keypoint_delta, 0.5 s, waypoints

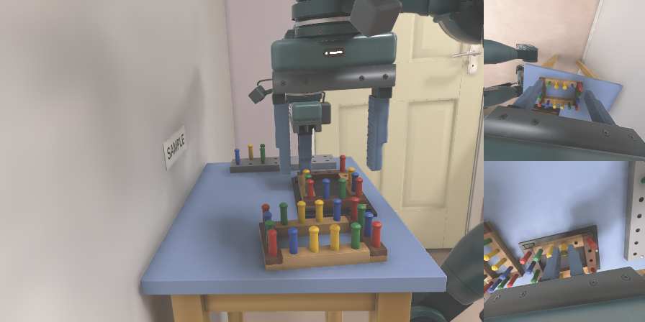R 104 203 624, 0 100 0, 8 0 100, 16. L 84 110 351, 0 100 -1, -100 0 7, 80. Base. Camera 1001, -2 29 96, 100 7 0

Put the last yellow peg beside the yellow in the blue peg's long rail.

R488476525499500494499500506 L500500500500501500500500500
